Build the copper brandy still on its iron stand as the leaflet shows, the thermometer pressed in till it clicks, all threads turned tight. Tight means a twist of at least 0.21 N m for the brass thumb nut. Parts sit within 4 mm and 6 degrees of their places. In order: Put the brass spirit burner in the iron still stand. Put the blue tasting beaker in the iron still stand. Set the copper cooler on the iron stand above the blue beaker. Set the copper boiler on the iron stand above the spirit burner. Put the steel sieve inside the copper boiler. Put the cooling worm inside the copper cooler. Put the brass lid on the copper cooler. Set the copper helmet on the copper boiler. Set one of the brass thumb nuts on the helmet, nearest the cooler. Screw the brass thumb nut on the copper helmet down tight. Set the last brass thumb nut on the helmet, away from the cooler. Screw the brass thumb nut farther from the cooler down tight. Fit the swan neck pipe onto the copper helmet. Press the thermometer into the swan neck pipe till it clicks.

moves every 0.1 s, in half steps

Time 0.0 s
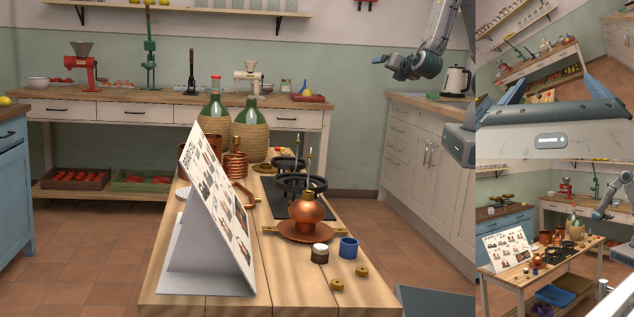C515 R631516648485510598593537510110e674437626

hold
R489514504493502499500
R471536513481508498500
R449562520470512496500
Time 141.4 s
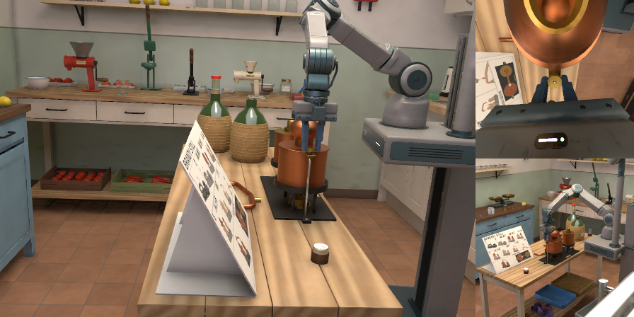C515 R552569546499600500599501515025e565476626

hold
hold
R499500502501500498511
R499502502501492498500
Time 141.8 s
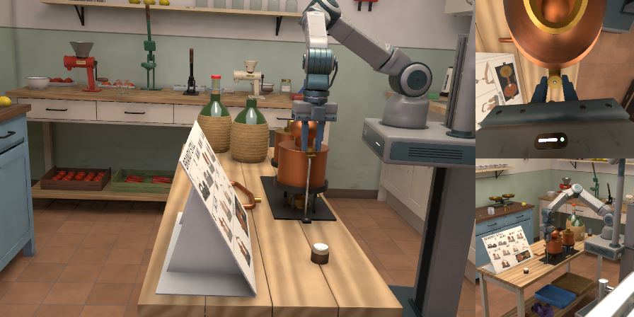C515 R552569547500600500599500516037e565476626

R499502502500452500500
R500500500500410500500
R500498500500390500500e482532516
R501498498499388502500
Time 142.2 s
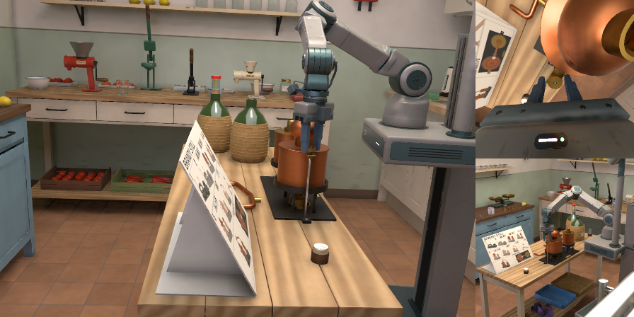C515 R552569547500600500569500573036e563480628

R502500501499388502500e483534514
R502500501500388500500
R500500500500386500500
R500500500500386500500e485532509
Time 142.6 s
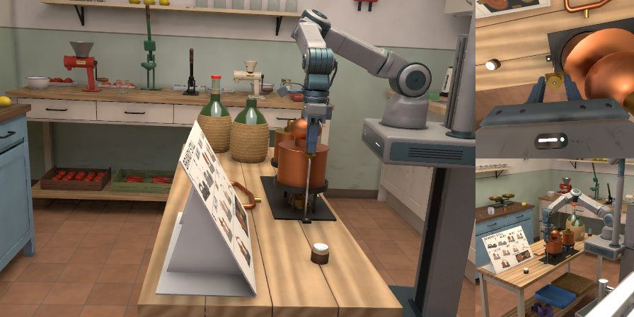C515 R552569547499600500491500600036e559487631

R500500500500388500500
R500500500500388500500
R500500500500388500500e489528507
R502498501500388500500
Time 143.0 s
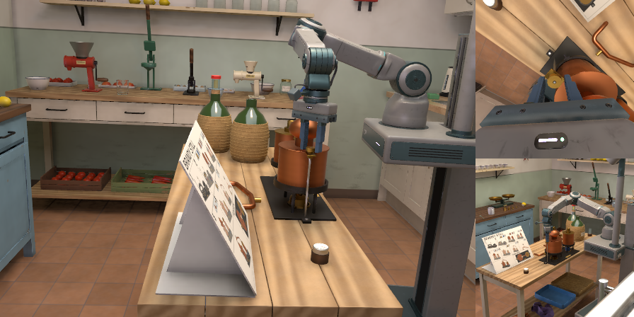C515 R552569547500600501420499559036e557493632

R500500500500388500500e491530505
R501500498500386500500
R500500500500386500500
R499500502500388500500e493524505
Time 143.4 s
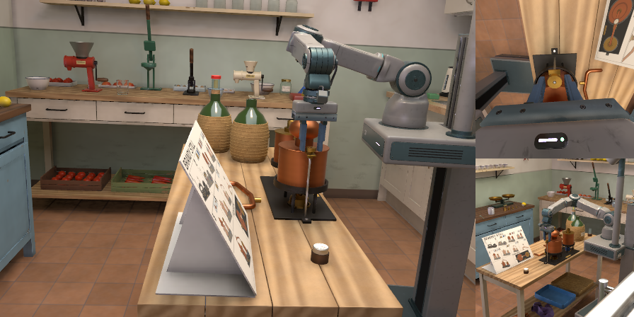C515 R552569546499600501402500479036e555498633

R499500502500388500500
R500500500500388500500e495522503
R500500500500388500500
R503500500500388500500e495524503
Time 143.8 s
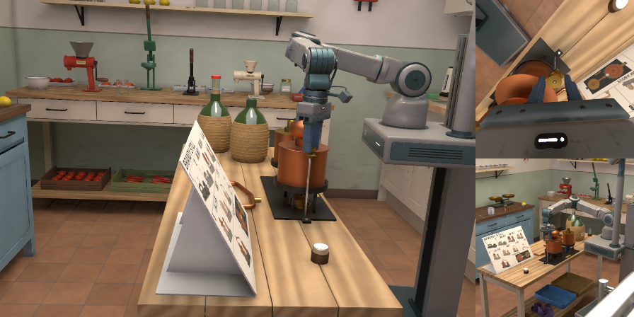C515 R552569546500600500451500413036e554503634

R500500500500386500500
R500500500500386500500
R500500500500388500500e497516500
R500500500500388500500
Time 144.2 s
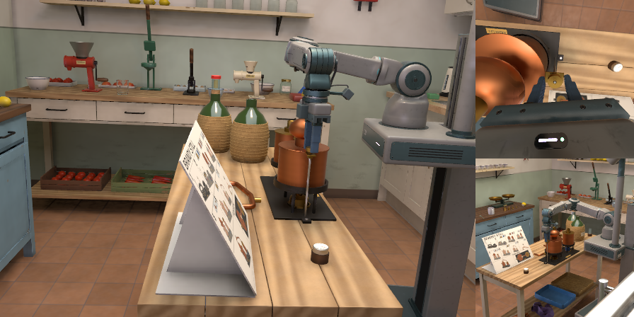C515 R552570546500600500533500405036e553507634

R500500500500388500500e497518500
R500498500500396500500
R500500500500434500500
R500500500500476500500
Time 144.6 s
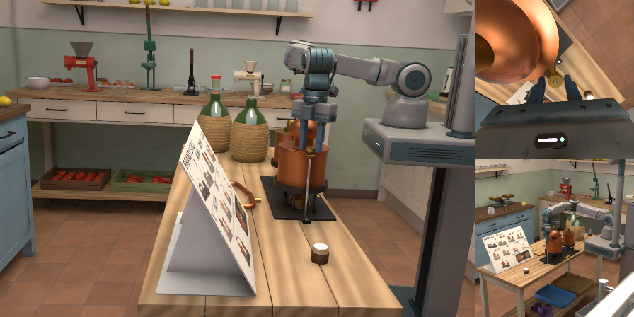C515 R552569546500600500581500441036e553510634

hold
hold
R502500501502500501485
R502498501502508501500
